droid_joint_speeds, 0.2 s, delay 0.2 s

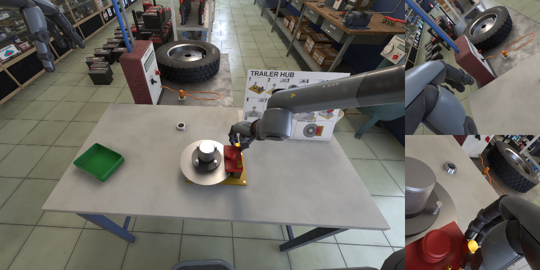R joints 105 71 -123 112 -116 25 -122, 519 -152 968, -1 1 -100, 93 38 -1, 22, tips 16 28 124, 25 66 125, 6 67 125, -14 43 57. L joints 50 81 -10 120 81 -97 45, 529 296 1316, 0 0 -100, -100 0 0, 96, tips 17 13 122, 29 -106 123, 6 -107 125, -18 -107 121. Torso joints 727. Head -2 49. Camera 128 -3 1479, 66 -2 -75, -4 -100 0

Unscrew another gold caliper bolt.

[-0.27, -0.42, 0.62, 0.06, -0.19, 1.77, 1.98, 0.76, 0.000, 0.000, 0.000, 0.000, 0.000, 0.000, 0.000, 0.000, 0.000, 0.001, -0.005, 0.018, -0.01, 0.00, 0.00, -0.01, 0.00, 0.01, -0.01, 0.00, 0.000, 0.000, 0.000, 0.000, 0.000, 0.000, 0.000, 0.000, 0.000, 0.000, 0.000, 0.000, 0.000, 0.00, 0.00]
